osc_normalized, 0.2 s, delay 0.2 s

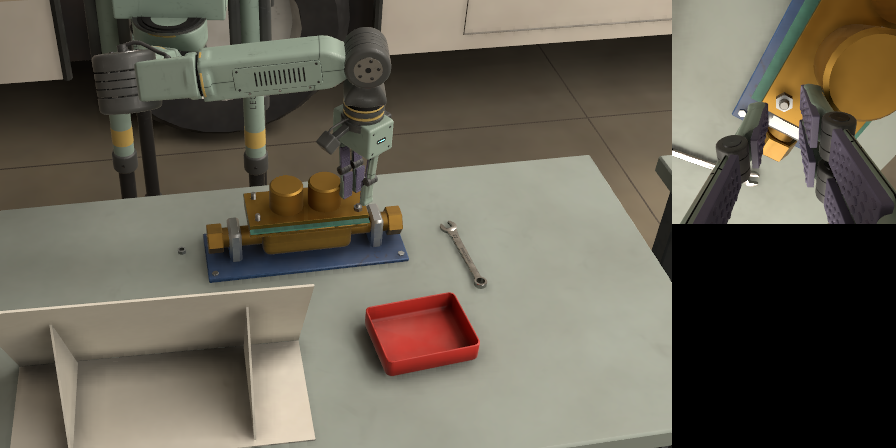R 567 334 143, 0 0 -100, -77 -64 0, 22. Base. Camera 1814 242 1130, -76 3 -65, 2 100 3

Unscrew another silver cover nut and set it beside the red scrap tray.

[0.002, 0.001, -0.042, 0.000, 0.000, 0.000, 0.63, 0.000, 0.000, 0.000]
